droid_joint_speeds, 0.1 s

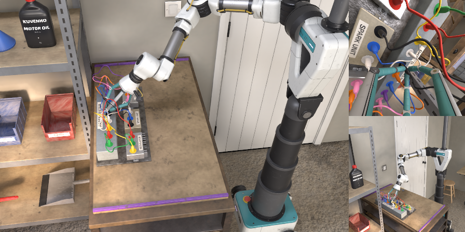R joints 81 40 -112 91 38 -50 79, 763 -215 107, 60 -5 -80, 80 3 60, 9, tips 0 -11 197, 8 6 199, -10 5 199. Torso joints 545. Base. Camera 682 1005 1229, -12 -71 -70, -99 15 2

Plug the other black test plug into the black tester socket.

[0.13, 0.01, -0.10, 0.07, 0.06, 0.00, 0.04, 1.00, 0.000, 0.000, 0.000, 0.000, 0.000, 0.000, 0.000, 0.000, 0.000, -0.002, 0.000, 0.000, 0.00]
